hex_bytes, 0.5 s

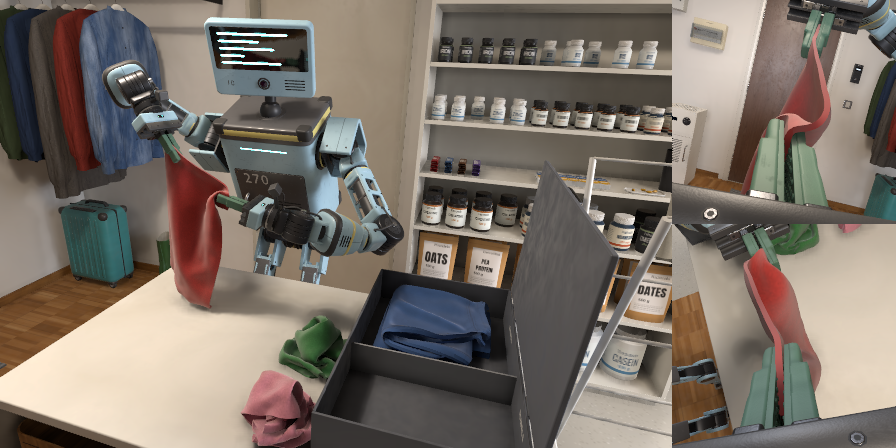R -404 247 1131, 54 80 -26, -43 -1 -90, 3. L -277 339 1077, -94 -27 21, 22 -2 97, 3. Base. Camera 1467, 1 35 94, 100 -4 0

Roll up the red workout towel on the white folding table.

8BB71480486169778DFFF73690D7C6764A107E6FFF800800800
